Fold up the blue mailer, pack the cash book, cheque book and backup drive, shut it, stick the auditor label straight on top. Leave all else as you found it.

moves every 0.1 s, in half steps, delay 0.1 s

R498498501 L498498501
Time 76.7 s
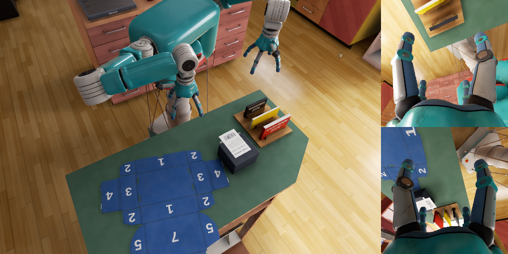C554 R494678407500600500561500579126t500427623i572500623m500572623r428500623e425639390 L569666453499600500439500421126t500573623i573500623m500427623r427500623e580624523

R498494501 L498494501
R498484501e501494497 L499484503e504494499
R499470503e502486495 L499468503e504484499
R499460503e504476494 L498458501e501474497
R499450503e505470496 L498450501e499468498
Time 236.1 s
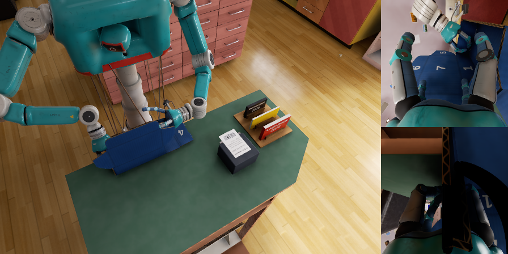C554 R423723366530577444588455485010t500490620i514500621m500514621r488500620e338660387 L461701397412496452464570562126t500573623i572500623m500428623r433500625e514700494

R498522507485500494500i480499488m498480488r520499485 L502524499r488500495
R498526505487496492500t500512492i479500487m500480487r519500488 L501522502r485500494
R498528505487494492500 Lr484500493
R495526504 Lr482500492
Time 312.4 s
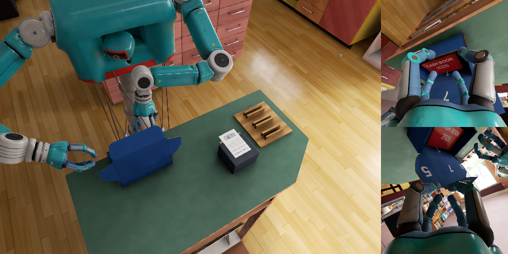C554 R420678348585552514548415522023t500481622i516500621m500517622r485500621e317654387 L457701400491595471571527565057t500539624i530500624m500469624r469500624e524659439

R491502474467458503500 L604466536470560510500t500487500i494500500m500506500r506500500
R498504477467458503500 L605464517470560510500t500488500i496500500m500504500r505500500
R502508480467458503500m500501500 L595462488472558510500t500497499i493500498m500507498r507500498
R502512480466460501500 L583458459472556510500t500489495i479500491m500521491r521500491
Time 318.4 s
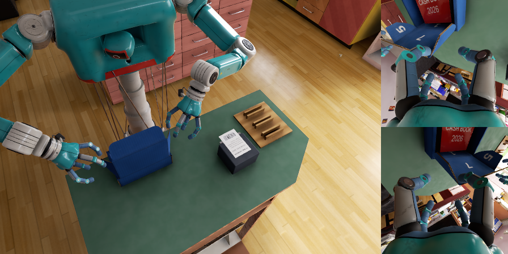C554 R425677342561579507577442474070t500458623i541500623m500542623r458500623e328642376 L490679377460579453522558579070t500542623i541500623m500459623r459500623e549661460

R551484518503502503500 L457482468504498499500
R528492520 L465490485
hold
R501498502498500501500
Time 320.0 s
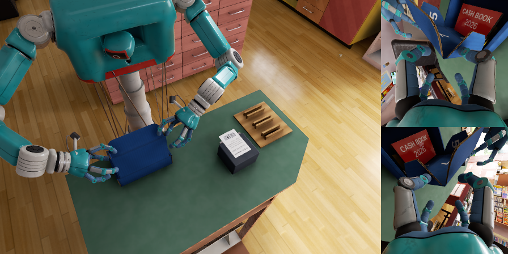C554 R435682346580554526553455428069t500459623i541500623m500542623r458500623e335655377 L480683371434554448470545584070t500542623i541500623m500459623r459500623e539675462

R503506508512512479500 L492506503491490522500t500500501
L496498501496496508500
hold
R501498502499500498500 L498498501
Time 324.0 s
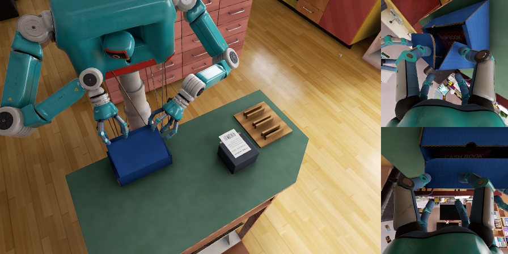C554 R434689379527581448589458482070t500458623i542500623m500542623r458500623e355667377 L468697392437556447531581549070t500542623i540500623m500459623r459500623e538687479

R543514508 L536438475490540442500i498500500
R521510499 L534446452490546429500i501500500
Ri501500501 L525466436490546427500i503500500
L509490416491546431500
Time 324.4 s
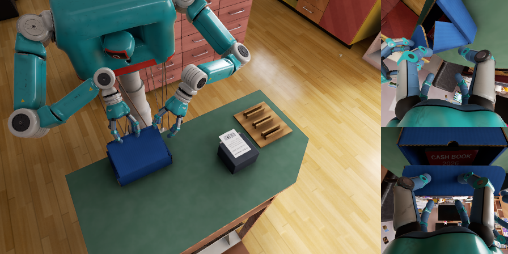C554 R442691381527581448589459482070t500458623i541500622m500542623r458500623e366670377 L475687385453577458573561530070t500542623i538500623m500459623r459500623e545669463

R500498500i502500501 L499508399490544434500i503500500
L494516390490542434500
L491522393491540437500
L474540412491532450500
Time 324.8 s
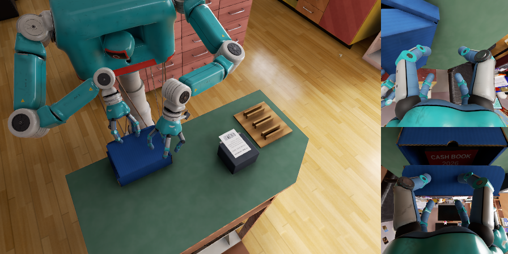C554 R442691381527581448589459482070t500458623i541500623m500542623r458500623e366670377 L476690363482591463598518497071t500542623i541500623m500459623r459500623e534651441

L456562428493524462500
L446576441494520470500
Ri502500500 L444578448493516475500
L455572473495510485500
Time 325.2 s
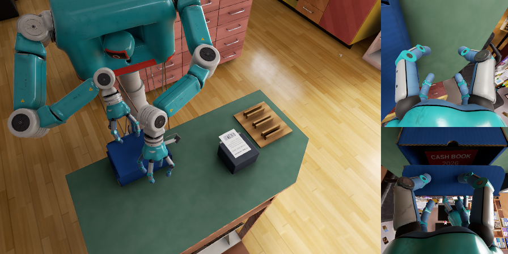C554 R442691381527581448589459482070t500458623i541500623m500542623r458500623e365670377 L467703348500592461597491479071t500542623i542500623m500459623r459500623e511647429

L467558503
Ri502500501 L481536517
L489514517
L493500511
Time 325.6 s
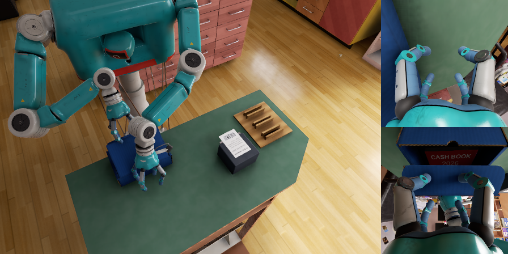C554 R442691381527581448589459482070t500458623i542500623m500542623r458500623e365670377 L462714348503591459596486476071t500542623i542500623m500459623r459500623e499652429

hold
Ri501500500
hold
R502502499
R504512499
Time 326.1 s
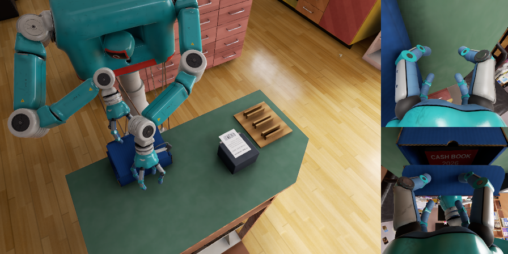C554 R442691381527581448589458482070t500458623i542500623m500542623r458500623e365670377 L461714348503591459596486476071t500542623i541500623m500459623r459500623e500652429

R507522495501500502500
R508524493503500503500
R507520489505500502500
R508518487505502502500
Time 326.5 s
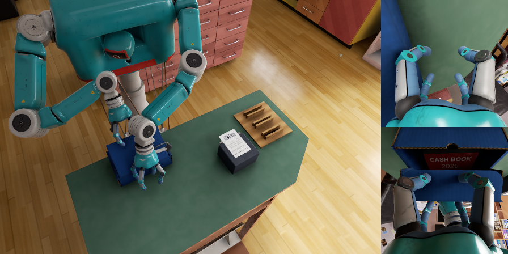C554 R443695380527582449590460482070t500458623i542500623m500542623r458500623e365671378 L461714348503591459596486476071t500542623i541500623m500459623r459500623e500652429

R508518487506502504500 Li501500499
R506516487508500504500i499500500
R505512490508500504500i498500500 Li502500500
Li503500500
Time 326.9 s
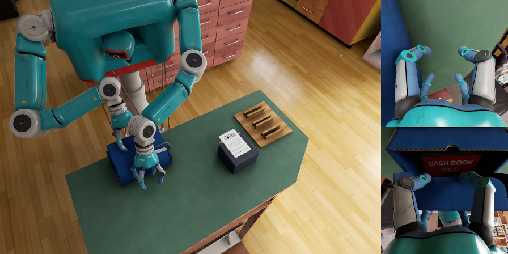C554 R445699377524585454591463480070t500458623i544500623m500542623r458500623e365671378 L461714348503591459596486476071t500542623i540500623m500459623r459500623e500652429

R502500499i497500500
Rm500499500
Rr501500500 Li503500500
R500498500500500500500i497500500
R501502497508500504500
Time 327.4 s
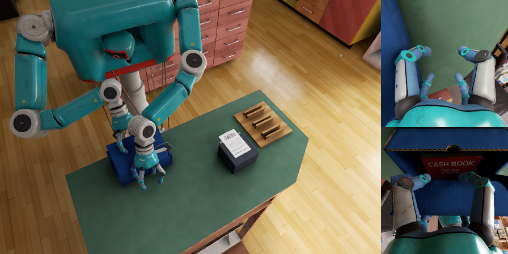C554 R445700377523587455591465479071t500458623i543500623m500542623r458500623e366671378 L461714348503591459596486476071t500542623i541500623m500459623r459500623e500652429

R501504497515500507500t500500501
R500512500515500507500
R499518503511500507500i497500500m500498500 Li503500500
R496522508t500501500r502500501
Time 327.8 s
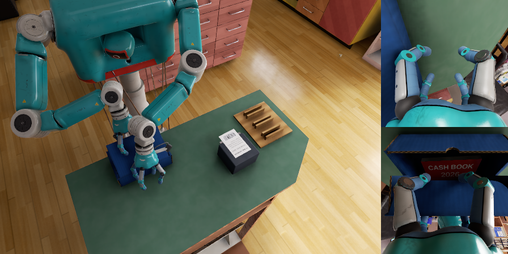C554 R445702376519591463592471476072t500457624i542500623m500543623r457500623e367671378 L461714348503591459596486476071t500542623i541500623m500459623r459500623e500652429

R495522510 Li504500500
R495522510503498501500t500502500
R494522508505498502500t500502499m500496500r504500500
R494520508506500504500
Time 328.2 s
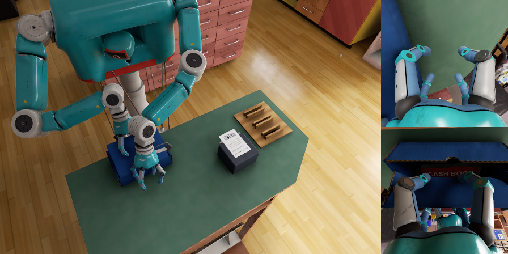C554 R444705378519592465593472476072t500457624i542500623m500543623r457500624e366673379 L461714348503591459596486476071t500542623i541500623m500459623r459500623e500652429

R494516508506500504500m500496500
Rt500502500 Li504500501
Rm500495500r505500499
Ri496500499
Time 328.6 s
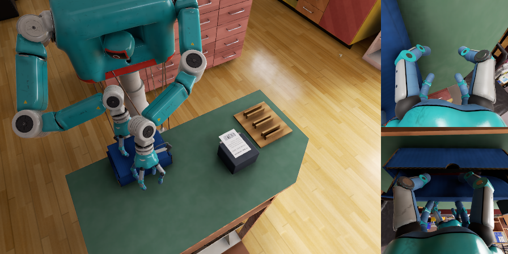C554 R444707379518593467593473475072t500457623i542500623m500543623r457500623e365674380 L461714348503591459596486476071t500542623i543500624m500459623r459500623e499652429

Rt500503499m500494500
R497504503503500503500t500498500i502500500m500499501r500500499 L501496502t500496500i497500500m500504500r504500500
R496504506508500506500t500487500i512500500m500509501r490500500 L515492499t500488500i488500499m500512500r512500500
R495504510511500507500t500482499i517500499m500515500r485500500 L534484499499500503500t500488500i488500499m500512500r512500500
R496504512513500508500t500484499i516500499m500515500r486500500e506492494 L557468512494500513500t500487500i487500499m500512500r512500500
R494504513517500511500t500486499i513500499r493500500e507484489 L572452530487500524500t500495498i492500498m500507498r507500498
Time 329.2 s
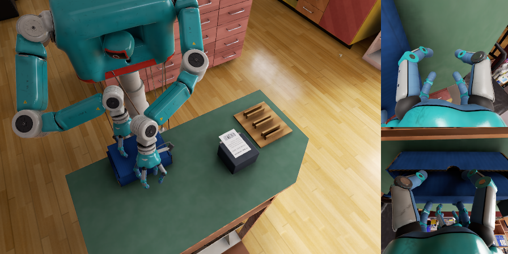C554 R443708379516594471594476474088t500450623i551500623m500551624r449500623e366674380 L464713348502591459596487476052t500532624i534500623m500467623r467500623e503652429

R493506515517500511500t500487498i512500499m500503500e506486492 L577442545489500518500t500497500i498500500m500502500r502500500
R491506516516500509500t500491498i510500499m500499500e506488492 L573438553t500496499i496500499m500504499r504500499
R490508514518500511500i509500498e506488492 L560446558t500486495i482500493m500519493r518500493
R490512514518500511500t500504501i508500498m500496500e504490494 L549458555t500499500i498500500m500501500r501500500
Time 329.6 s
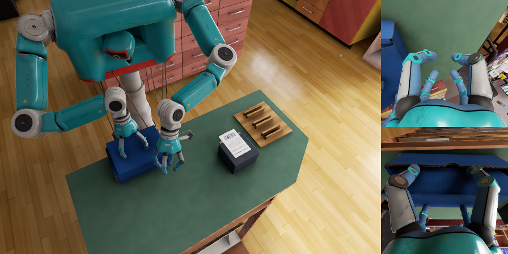C554 R442708382510598481595485472112t500436622i558500623m500561623r441500623e367670378 L480702356492588453597497477039t500526623i528500623m500473623r473500622e529652438

R492512513513500508500t500507501i501500499m500495500r502500500e502490495 L530474536t500493498i489500497m500510497r510500497
R492516513508500506500t500507501i495500500m500494500r503500500e499494496 Lt500506503i506500504m500492504r493500504
R491518511t500504501i493500502m500493501e497500499 Lt500505502
R493518509503500503500i495500501m500493501r504500501
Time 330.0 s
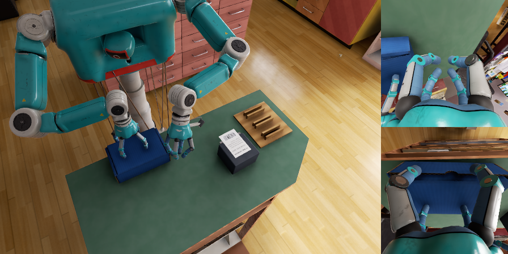C554 R441711384505599490595492471107t500440622i563500622m500561622r440500623e368668377 L488696364492588453597497477023t500519621i518500621m500482621r482500621e538649444

R494512508m500493501r504500501
R496508506 Lm500499500
Ri499500500m500492502 Li501500500r499500500
Rr505500501
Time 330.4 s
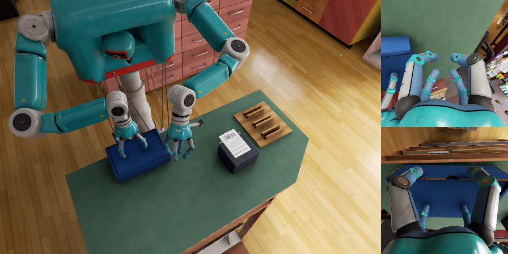C554 R441712384505599490595492471104t500442623i558500623m500560622r440500623e367668377 L487696364492588454597496477036t500525623i524500623m500475623r476500623e538650444

L501498504499500498500t500499500i499500500m500501500r501500500
R499508498m500491502r506500501 L517502519500514483500t500496499i493500498m500506498r507500498
R503508490503502503500 L535506541500528464500t500498500i498500500m500502500r502500500
R507508483503504503500m500491502 L547508549500536451500
R509510476r505500501 L547510549502538451500
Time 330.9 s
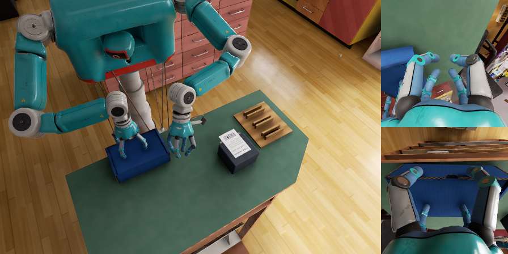C554 R441712384505599490595492470102t500442623i558500623m500558623r442500623e367668376 L491697368499589454593484467030t500522623i521500623m500479622r479500623e541648445

R508510474 L546510548502536451500
R507510477t500502500 L548512547502536451500i501500500r499500500
R504498486t500503500m500495501r503500501 L548510547501538453500
R499484496i497500501r502500501 L547510549501538453500
